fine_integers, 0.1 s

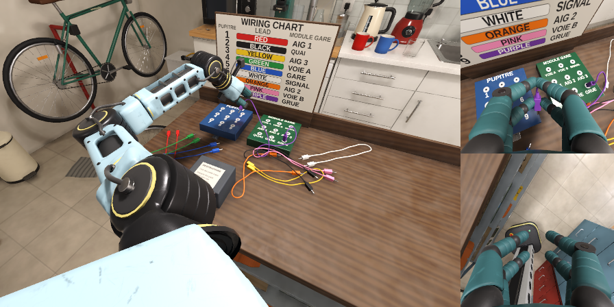R 396 -285 195, 0 0 -100, -23 -97 0, 25, tips 19 -20 131, 19 20 131, -19 20 131, -19 -20 131. L 402 672 154, 65 23 -72, 33 -94 1, 0, tips 18 3 131, 19 -6 132, -19 -10 131, -19 11 130. Base. Head 66 44. Camera 85 76 531, 29 66 -69, 92 -40 0
39643,-28490,19482,-31202,3607,3,2458,1854,-2044,13087,1857,2034,13069,-1857,2040,13089,-1857,-2040,13085,40181,67208,15395,-27677,-4766,-11151,0,1833,280,13057,1857,-644,13161,-1857,-1018,13058,-1857,1129,13035,0,0,0,11561,7596

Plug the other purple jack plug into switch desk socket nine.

39603,-28472,19505,-31206,3608,-8,2450,1854,-2087,13070,1857,2095,13047,-1857,2084,13079,-1857,-2087,13079,39871,70517,11492,-26174,-5145,-12947,0,1832,-1222,12104,1857,1904,11561,-1857,1382,11708,-1857,-1171,11785,-9,-3,-2,11540,7599
